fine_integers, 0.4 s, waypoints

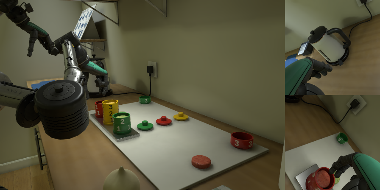R 444 -282 116, 0 -1 -100, 100 -9 0, 59, tips 15 9 124, 23 84 125, 7 84 125, -10 40 66, -22 39 60. L 453 21 272, 0 0 -100, -100 0 0, 96, tips 15 12 123, 21 -106 124, 4 -106 125, -13 -107 122, -28 -104 102. Base. Camera -148 -856 305, 83 51 -24, 51 -86 -4
44356,-28161,11610,23175,21115,-26,5944,1503,938,12430,2323,8386,12537,666,8379,12515,-994,4040,6585,-2154,3940,5952,45257,2063,27223,22217,-22207,-11,9600,1509,1199,12309,2107,-10569,12422,400,-10623,12529,-1252,-10687,12155,-2814,-10440,10220,0,0,0

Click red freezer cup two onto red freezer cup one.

44308,-28001,10390,23180,21122,-70,5903,1477,915,12432,2399,8324,12544,666,8373,12520,-999,4038,6595,-2145,3874,5976,45247,2060,27212,22215,-22208,-7,9600,1509,1199,12309,2107,-10569,12422,400,-10623,12529,-1252,-10687,12155,-2814,-10440,10220,0,11,-1
